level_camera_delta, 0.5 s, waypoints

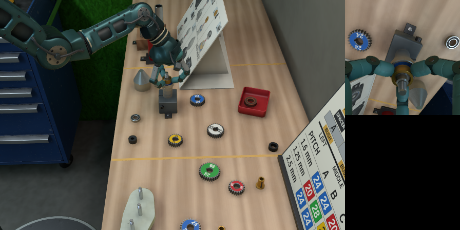R -37 753 954, 0 100 0, -99 0 13, 27, tips 0 -22 135, 19 11 135, -19 11 135. Base. Camera 858, -2 68 73, 100 3 0

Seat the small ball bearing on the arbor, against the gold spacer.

R489435495500499500514t500493501i506503501m493503501 B500500500
